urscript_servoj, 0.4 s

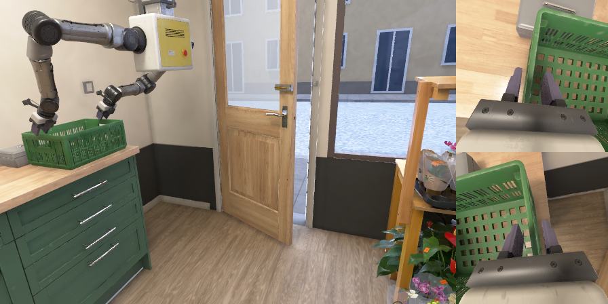R joints 49 -9 -100 91 10 -93 -83, 364 193 1098, 64 9 -77, 12 -99 -1, 36. L joints 5 98 -67 111 -31 -22 -51, 310 579 1101, 63 9 -77, 14 -99 -1, 36. Torso joints 640. Base. Camera -1117 1273 1364, 48 -83 -30, -87 -49 -4
servoj([0.8563, -0.1621, -1.7466, 1.5910, 0.1712, -1.6314, -1.4537]) # right
rq_move(157) # right
servoj([0.0826, 1.7062, -1.1624, 1.9313, -0.5373, -0.3908, -0.8927]) # left
rq_move(157) # left
set_torso([0.640])
set_base([0.000, 0.000, 0.0000])

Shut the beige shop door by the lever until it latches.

servoj([0.7960, -0.1022, -1.6918, 1.8048, 0.0694, -1.8502, -1.2262]) # right
rq_move(119) # right
servoj([0.1203, 1.8823, -1.1580, 2.1320, -0.5744, -0.3712, -0.8849]) # left
rq_move(124) # left
set_base([0.000, 0.000, -0.0001])
